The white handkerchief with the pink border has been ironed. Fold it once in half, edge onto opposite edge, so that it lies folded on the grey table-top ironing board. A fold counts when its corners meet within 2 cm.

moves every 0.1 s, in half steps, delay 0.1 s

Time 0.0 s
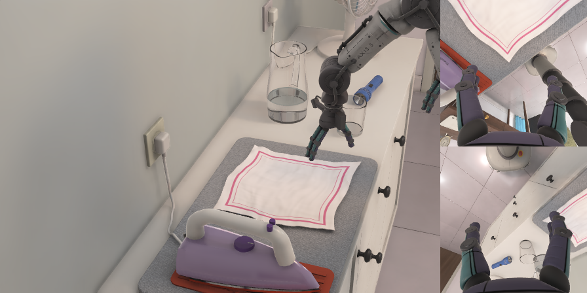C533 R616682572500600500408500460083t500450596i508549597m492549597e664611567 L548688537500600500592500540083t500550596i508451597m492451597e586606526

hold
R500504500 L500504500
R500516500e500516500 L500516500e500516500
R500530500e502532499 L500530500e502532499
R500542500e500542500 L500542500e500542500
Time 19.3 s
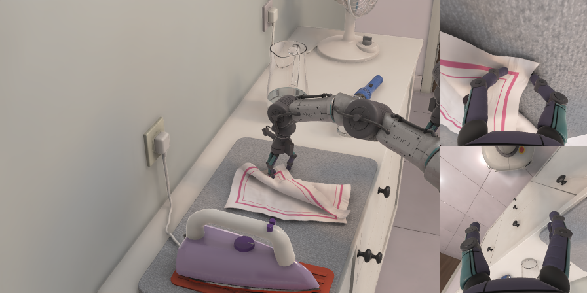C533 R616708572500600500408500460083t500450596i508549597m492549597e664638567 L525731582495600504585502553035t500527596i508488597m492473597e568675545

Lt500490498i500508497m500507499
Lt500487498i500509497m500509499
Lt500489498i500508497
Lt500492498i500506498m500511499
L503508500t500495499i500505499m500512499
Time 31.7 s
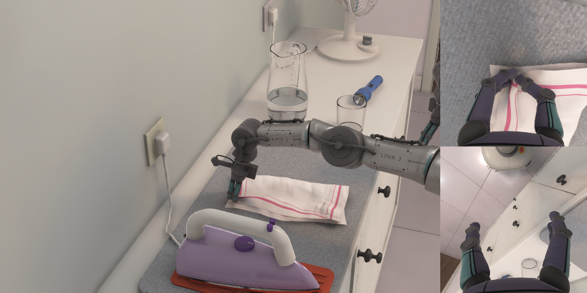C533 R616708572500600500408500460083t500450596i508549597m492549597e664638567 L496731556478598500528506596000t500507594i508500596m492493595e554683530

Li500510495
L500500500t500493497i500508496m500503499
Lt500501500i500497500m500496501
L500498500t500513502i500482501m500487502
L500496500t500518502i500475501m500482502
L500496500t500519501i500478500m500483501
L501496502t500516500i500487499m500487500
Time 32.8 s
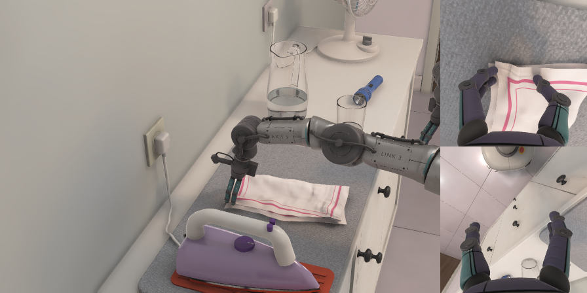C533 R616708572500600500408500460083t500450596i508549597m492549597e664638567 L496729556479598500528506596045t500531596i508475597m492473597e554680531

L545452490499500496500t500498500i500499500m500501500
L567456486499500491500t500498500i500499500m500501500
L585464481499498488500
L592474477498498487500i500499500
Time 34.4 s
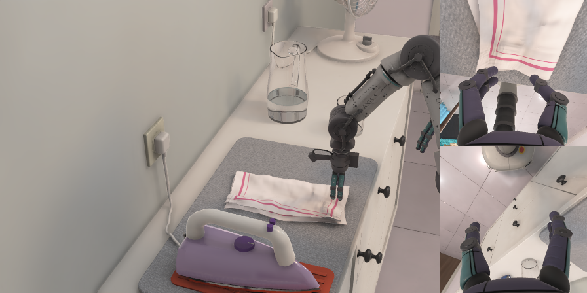C533 R616708572500600500408500460083t500450596i508549597m492549597e664638567 L554719544500600499528501596040t500527596i508475597m492475597e591635533

L499500498
L497504492t500499500i500501500m500501500
L494510485t500494500i500504500m500504500
L487520475t500499500i500501500m500501500
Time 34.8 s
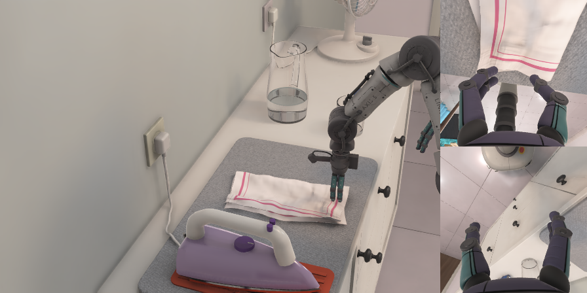C533 R616708572500600500408500460083t500450596i508549597m492549597e664638567 L554720543500600499528501596039t500526596i508476597m492475597e590635533

L484530467t500497500i500502500m500502500
L487530472498500501500t500501500i500499500m500499500
L493526483
L496522488
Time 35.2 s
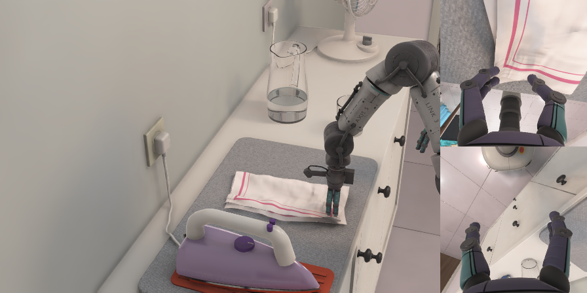C533 R616708572500600500408500460083t500450596i508549597m492549597e664638567 L551726537499600498528502596035t500524596i508477597m492477597e583637531

L497518490
L498516494
L499514496
hold
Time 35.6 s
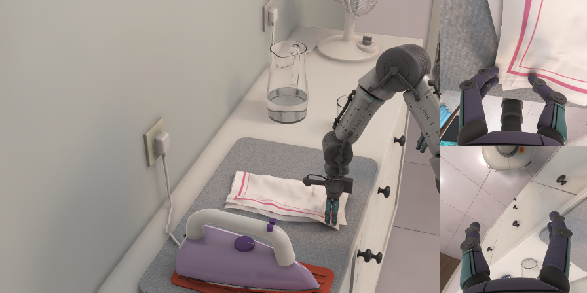C533 R616708572500600500408500460083t500450596i508549597m492549597e664638567 L551730535499600498528502596036t500524596i508477597m492476597e579639531

hold
L500500500t500499500
hold
hold
hold
L499500498
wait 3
L500502500t500496500i500503500m500503500
L501506502t500495500i500505500m500505500
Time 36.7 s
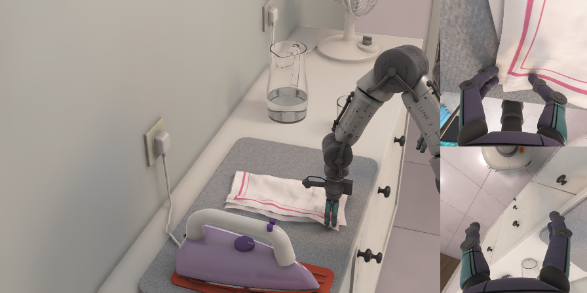C533 R616708572500600500408500460083t500450596i508549597m492549597e664638567 L550731535499600498528502596036t500525596i508476597m492476597e578639531

L502508503
L505508504i500505500m500505500
L506506505t500496500i500505500m500505500
L507506507t500496500m500505500
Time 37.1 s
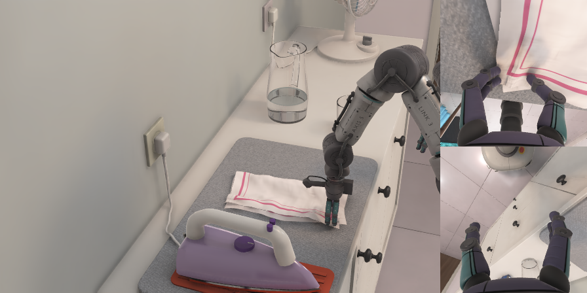C533 R616708572500600500408500460083t500450596i508549597m492549597e664638567 L551731535499600499528502596031t500522596i508479597m492480597e578639531

L507506507t500496501i500505500m500505500
L509506506t500496501i500505500m500505500
L509506506t500497501i500505500m500505500
L507506507t500496501i500505500m500506500
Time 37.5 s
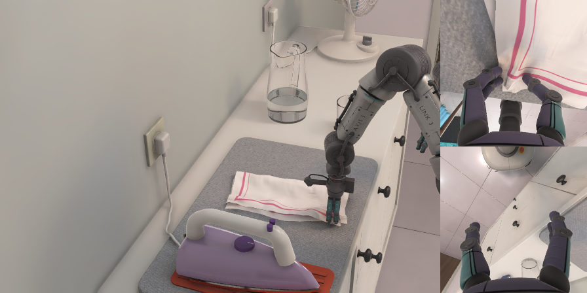C533 R616708572500600500408500460083t500450596i508549597m492549597e664638567 L552731537499600498528502596023t500516595i508481597m492482597e579640532

L509506509t500496501i500506500
L509506509t500496501m500506500
L509506509t500496500i500506499m500507499
L509506509t500496500i500507499m500507499
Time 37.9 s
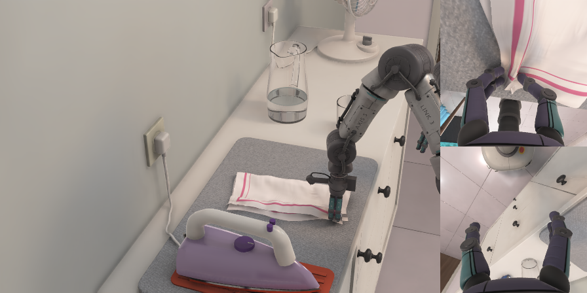C533 R616708572500600500408500460083t500450596i508549597m492549597e664638567 L553731538499600498528502596015t500510596i508483597m492484597e581640533

L509506509t500496500m500507499
L509504509t500497501m500505500
Lt500497501i500506500m500502500
L505506504t500496500i500506499m500502499
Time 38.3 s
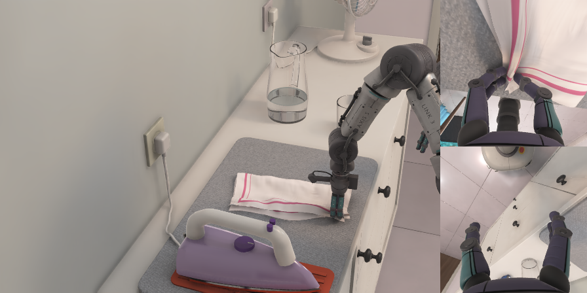C533 R616708572500600500408500460083t500450596i508549597m492549597e664638567 L554731540499600498528502596008t500505596i508486597m492485598e582640534

L504506502t500495500i500506499
Lt500495500i500502499
Lt500497500i500503499
Lt500496497i500507498m500507498
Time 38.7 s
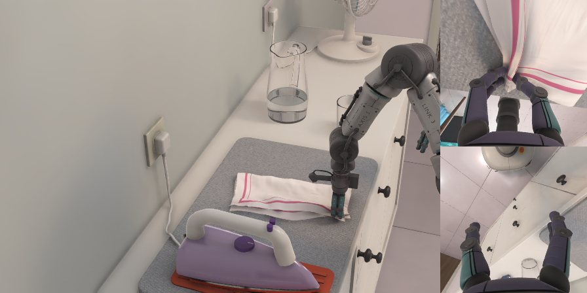C533 R616708572500600500408500460083t500450596i508549597m492549597e664638567 L555731540499600498528502596005t500502596i508486597m492484597e582640535

L500500500t500499498i500505499m500506499
L502502499t500512501i500496500m500498500
Lt500526501i500485500m500488500
L503500500t500528501i500482500m500484500
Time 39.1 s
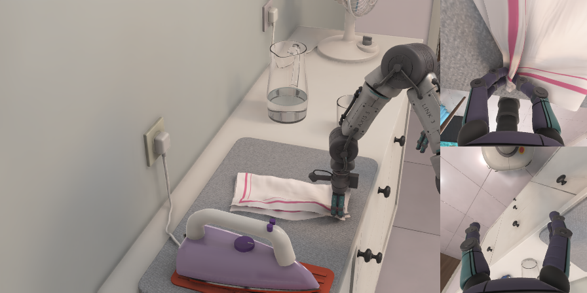C533 R616708572500600500408500460083t500450596i508549597m492549597e664638567 L555731540499600498528502596004t500503595i508488597m492486597e582640534

L500498500t500527499i500482499m500484499
L500496500t500522498i500489499m500492499
L500494500t500516497i500496500m500497500
L500490500t500502500
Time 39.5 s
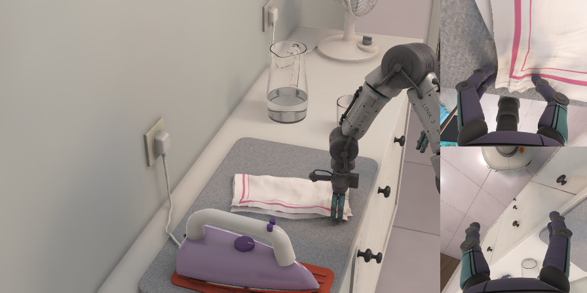C533 R616708572500600500408500460083t500450596i508549597m492549597e664638567 L555730540499600498528502596051t500532596i508469596m492470597e583639534

L501478502t500495501i500501500
L502460506
L503446515t500496501i500501500
L506440525
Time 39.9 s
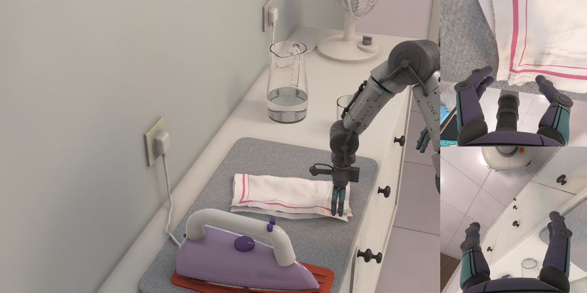C533 R616708572500600500408500460083t500450596i508549597m492549597e664638567 L555727540499600498528502596053t500534595i508469597m492469597e586637534

L509440533
L509442540
L510448545
L511454546
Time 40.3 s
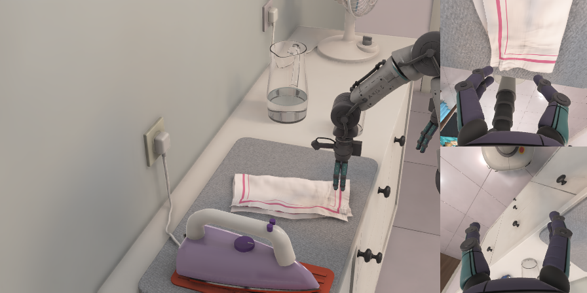C533 R616708572500600500408500460083t500450596i508549597m492549597e664638567 L556714547499600498528502596050t500531596i508470597m492470597e597634534

L509464540
L506478528
L503488515e498498497
L502496506
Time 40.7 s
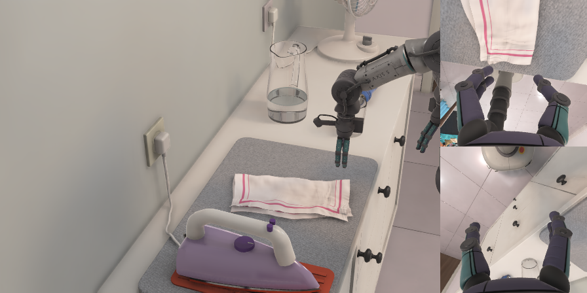C533 R616708572500600500408500460083t500450596i508549597m492549597e664638567 L558705556499600498528502596050t500531596i508470597m492470597e602635535

hold
hold
hold
L501508504
L500520510
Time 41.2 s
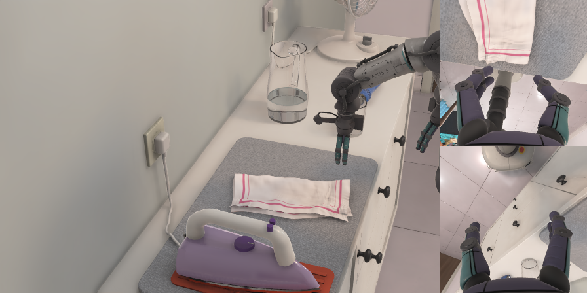C533 R616708572500600500408500460083t500450596i508549597m492549597e664638567 L558704557499600498528502596050t500531596i508470597m492470597e601634534

L499540518502500499500
L497556527
L498566528502500499500
L499566523503500500500
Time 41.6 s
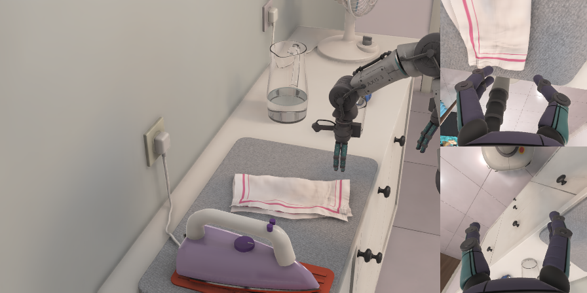C533 R616708572500600500408500460083t500450596i508549597m492549597e664638567 L558712561500600499528501596050t500531596i508470597m492470597e598638539

L501554514
L500540507502500499500
L501530504
L501524502
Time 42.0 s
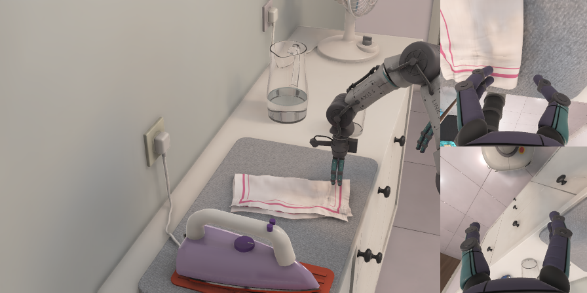C533 R616708572500600500408500460083t500450596i508549597m492549597e664638567 L558724565500600500528500596050t500531596i508470597m492470597e593644543

L502520503
L502518506
L504512509
L505504511
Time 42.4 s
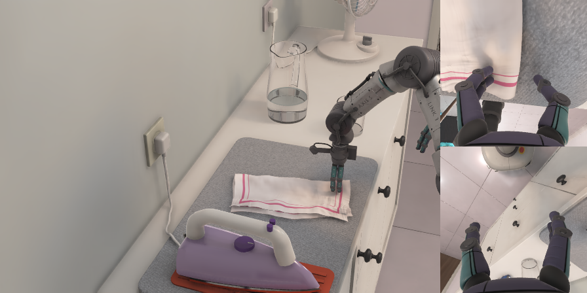C533 R616708572500600500408500460083t500450596i508549597m492549597e664638567 L558729566501600500528500596050t500531596i508470597m492470597e592647545

L505500511
L505500511
L505500511
L506498508
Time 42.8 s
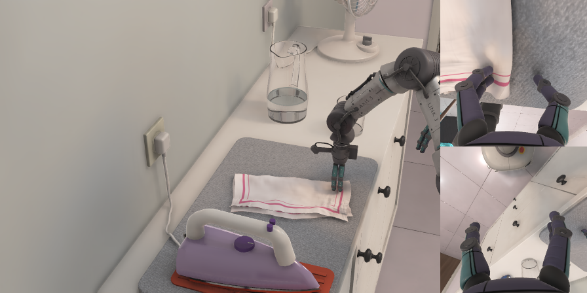C533 R616708572500600500408500460083t500450596i508549597m492549597e664638567 L559730568500600500528500596050t500531596i508470597m492470597e593648546

L504498505
hold
hold
L501502502
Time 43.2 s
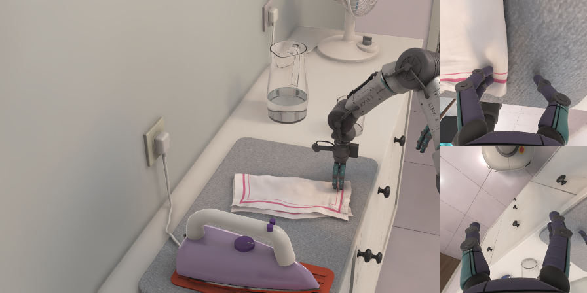C533 R616708572500600500408500460083t500450596i508549597m492549597e664638567 L560730570501600500528500596050t500531596i508470597m492470597e593649547

L501502504
L503502508
L503500508
L504500509
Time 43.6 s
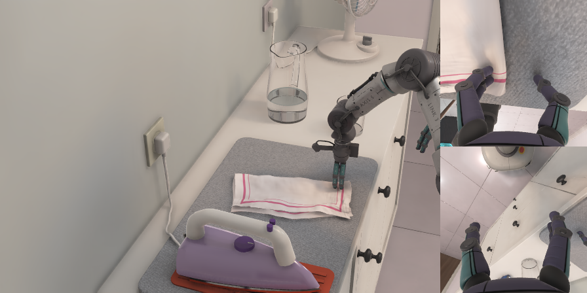C533 R616708572500600500408500460083t500450596i508549597m492549597e664638567 L560730571500600500528500596050t500531596i508470597m492470597e593649547

L504500509
L503498508
L503498508
hold
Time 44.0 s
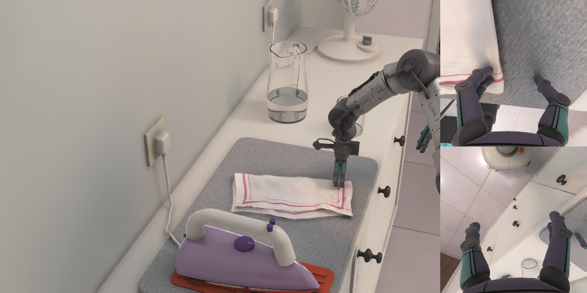C533 R616708572500600500408500460083t500450596i508549597m492549597e664638567 L561730573501600500528500596050t500531596i508470597m492470597e594650548

hold
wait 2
L500494500
L500486500
L502480499
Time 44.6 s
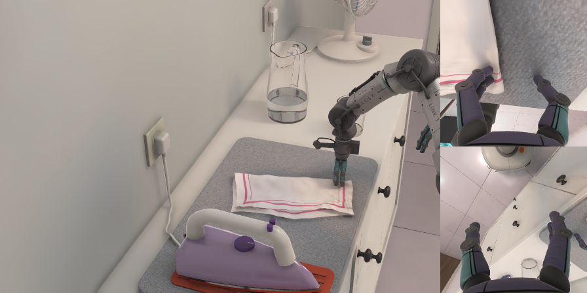C533 R616708572500600500408500460083t500450596i508549597m492549597e664638567 L561730573501600500528500596050t500531596i508470597m492470597e594650548

L502474499
L501456502e505474484
L504436502e506464474
L507422503e508460467
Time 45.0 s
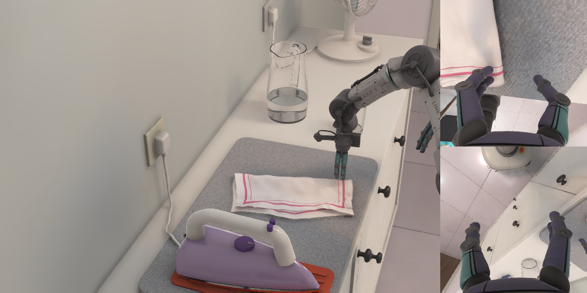C533 R616708572500600500408500460083t500450596i508549597m492549597e664638567 L561723573500600500528500596050t500531596i508470597m492470597e596647546

L509416506e512464469
L511420509e516470474
L513428511e510474476
L510448507e503482480
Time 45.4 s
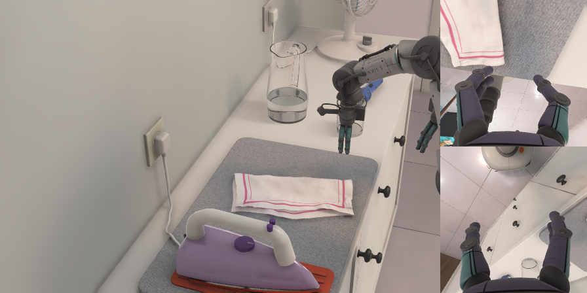C533 R616708572500600500408500460083t500450596i508549597m492549597e664638567 L563706575500600500528500596050t500531596i508470597m492470597e599639539

L508468504
L504484502
hold
hold
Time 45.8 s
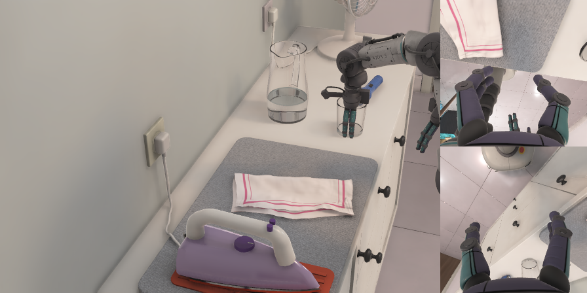C533 R616708572500600500408500460083t500450596i508549597m492549597e664638567 L565698576500600500528500596050t500531596i508470597m492470597e599636537

hold
hold
hold
hold
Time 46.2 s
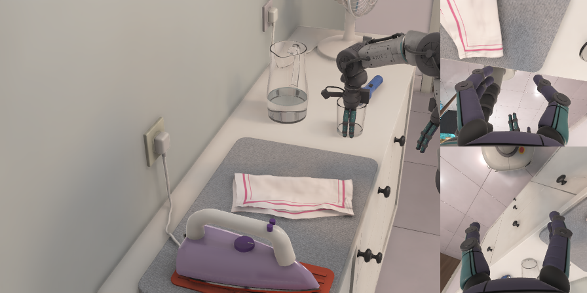C533 R616708572500600500408500460083t500450596i508549597m492549597e664638567 L565698576500600500528500596050t500531596i508470597m492470597e599636537

hold
hold
hold
hold
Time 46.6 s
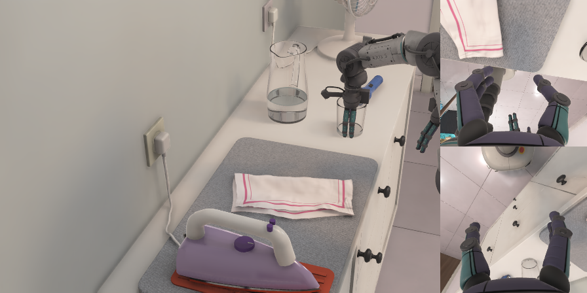C533 R616708572500600500408500460083t500450596i508549597m492549597e664638567 L565698576501600500528500596050t500531596i508470597m492470597e599636537

done
